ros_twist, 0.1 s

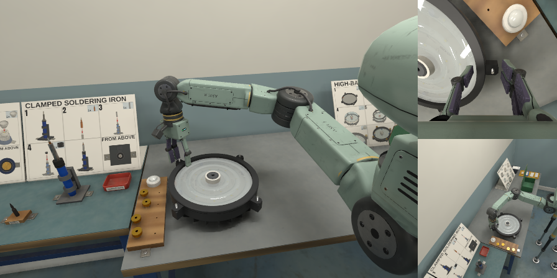R 677 349 88, -5 -6 -100, 74 67 -8, 57. Base. Camera 51 324 493, 88 -11 -47, -14 -99 -4

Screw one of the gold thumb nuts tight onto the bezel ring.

twist: {linear: {x: -0.074, y: 0.063, z: 0.080}, angular: {x: 0.05, y: -0.03, z: 0.63}}
gripper: {position: 0.038}
cmd_vel: {linear: {x: 0.000, y: 0.000}, angular: {z: 0.00}}
